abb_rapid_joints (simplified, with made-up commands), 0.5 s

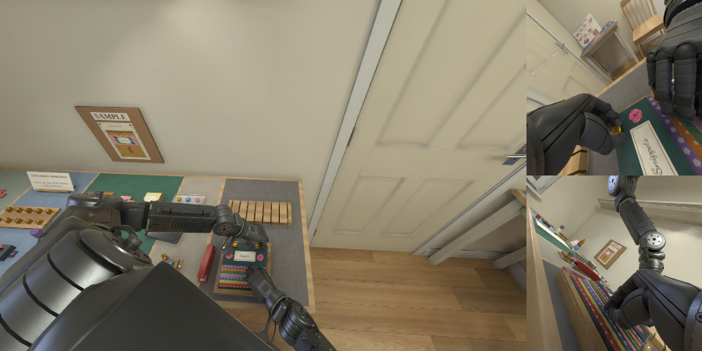R joints 11 9 -75 78 -24 7 37, 270 204 39, 17 62 -76, 20 73 65, 0, tips 8 34 102, 17 38 104, 3 41 106, -10 51 101, -23 40 92. L joints 12 63 -56 106 56 -27 -12, 373 236 47, 0 0 -100, -66 75 0, 9, tips 15 -29 103, 21 -49 104, 4 -52 104, -8 -34 53, -18 -33 48. Torso joints 868. Base. Head 33 46. Camera 118 45 740, 58 38 -72, 54 -84 0
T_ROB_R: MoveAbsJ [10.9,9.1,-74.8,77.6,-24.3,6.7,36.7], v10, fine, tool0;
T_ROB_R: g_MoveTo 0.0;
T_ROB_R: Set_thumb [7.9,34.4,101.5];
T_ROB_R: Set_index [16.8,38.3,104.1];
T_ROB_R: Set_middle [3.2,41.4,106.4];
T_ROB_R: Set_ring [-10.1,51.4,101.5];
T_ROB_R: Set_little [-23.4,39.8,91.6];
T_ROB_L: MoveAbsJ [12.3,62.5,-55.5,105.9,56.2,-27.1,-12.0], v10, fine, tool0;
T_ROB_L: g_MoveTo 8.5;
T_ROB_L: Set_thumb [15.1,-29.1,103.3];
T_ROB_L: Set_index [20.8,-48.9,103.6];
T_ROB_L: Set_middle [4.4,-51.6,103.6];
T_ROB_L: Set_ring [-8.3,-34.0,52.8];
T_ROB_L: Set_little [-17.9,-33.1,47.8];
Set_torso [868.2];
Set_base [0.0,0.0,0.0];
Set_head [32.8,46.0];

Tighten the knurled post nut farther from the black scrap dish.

T_ROB_R: MoveAbsJ [10.9,8.7,-74.7,76.7,-24.3,7.1,36.6], v10, fine, tool0;
T_ROB_R: Set_thumb [7.8,32.3,102.2];
T_ROB_R: Set_index [16.6,37.2,103.1];
T_ROB_R: Set_middle [3.6,37.7,104.6];
T_ROB_R: Set_ring [-10.1,50.6,101.4];
T_ROB_R: Set_little [-23.3,40.2,91.6];
T_ROB_L: MoveAbsJ [29.5,55.5,-63.6,89.0,99.2,-56.3,-88.4], v150, fine, tool0;
T_ROB_L: g_MoveTo 0.0;
T_ROB_L: Set_thumb [10.4,-38.7,99.4];
T_ROB_L: Set_index [18.8,-46.6,103.0];
T_ROB_L: Set_middle [5.1,-46.9,102.5];
T_ROB_L: Set_ring [-8.3,-34.0,49.8];
T_ROB_L: Set_little [-17.5,-33.5,44.7];
